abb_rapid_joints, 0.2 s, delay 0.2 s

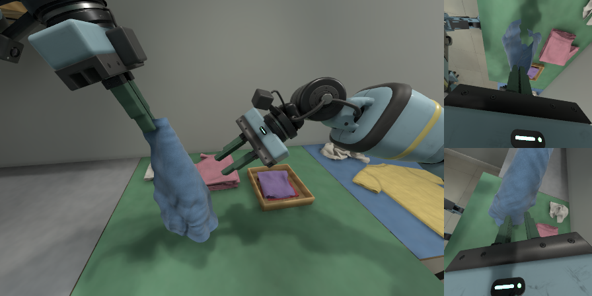R joints 124 44 -74 110 -61 59 -58, 471 -37 291, -2 78 -62, 85 34 41, 26. L joints 154 32 -83 93 126 -95 -19, 454 90 400, 1 -29 -96, 100 2 0, 2. Torso joints 343. Base. Head -6 34. Camera 223 -8 502, 82 -8 -56, -10 -100 0
T_ROB_R: MoveAbsJ [123.8,43.8,-74.1,110.2,-60.8,58.6,-58.1], vmax, fine, tool0;
T_ROB_R: g_MoveTo 26.3;
T_ROB_L: MoveAbsJ [153.6,31.9,-83.1,93.2,125.9,-94.8,-19.2], vmax, fine, tool0;
T_ROB_L: g_MoveTo 1.7;
Set_torso [342.9];
Set_base [0.0,0.0,0.0];
Set_head [-5.6,34.3];

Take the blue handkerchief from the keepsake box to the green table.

T_ROB_R: MoveAbsJ [116.9,49.7,-71.5,111.9,-55.4,53.9,-59.6], vmax, fine, tool0;
T_ROB_L: g_MoveTo 0.0;
Set_base [-0.1,-0.1,0.0];
